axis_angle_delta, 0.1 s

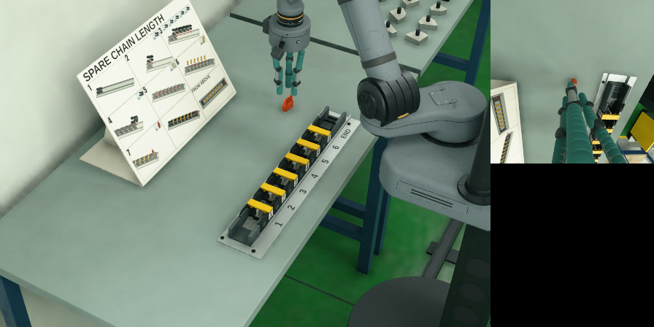R 497 -71 68, 0 0 -100, -63 -77 0, 26. Base. Camera -219 1397 1272, 37 -65 -67, -87 -49 0

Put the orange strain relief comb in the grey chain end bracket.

position: 0.0 0.0 -0.8; rotation: -0.61 -0.35 -0.71 0.7
